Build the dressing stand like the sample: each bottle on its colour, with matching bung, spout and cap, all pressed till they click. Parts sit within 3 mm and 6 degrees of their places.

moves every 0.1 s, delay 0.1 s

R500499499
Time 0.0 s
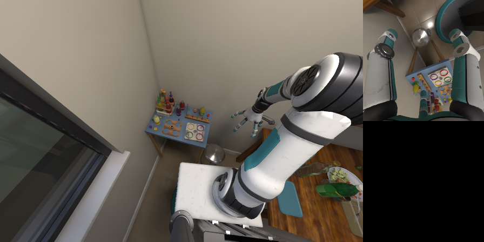C557 R601669354500600500401500510158t500410647i585472647m553573647r447573647l415472647e565537288

B501505500
B503518500
B507533499
B509544499
B510548500
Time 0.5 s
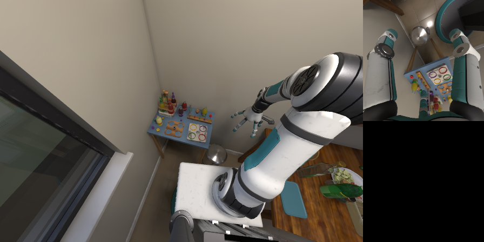C557 R600669354500600500401500510158t500410647i585472647m553573647r447573647l415472647e565537288

B508543500
B506530500
hold
hold
hold
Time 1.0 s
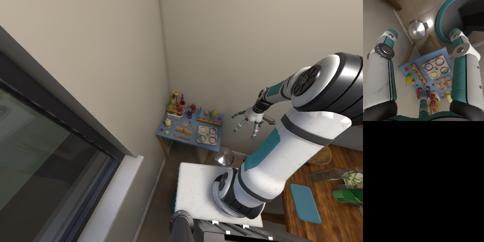C557 R603668354500600500401500510158t500410647i585472647m553573647r447573647l415472647e567537288

hold
hold
hold
hold
hold
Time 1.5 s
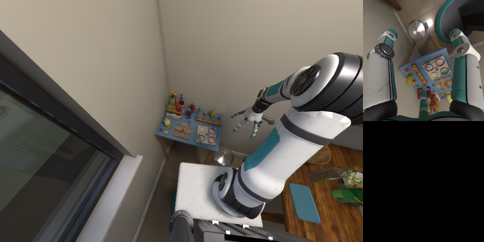C557 R601669354500600500401500510158t500410647i585472647m553573647r447573647l415472647e565537288

hold
R497500501t500503500i497501500m498497500r502497500l503501500
R492501505t500507500i493502500m496494500r504494500l507502500
R486502511t500510500i491503500m495493500r505493500l509503500
R479503516t500510500i491503500m494492500r506492500l509503500
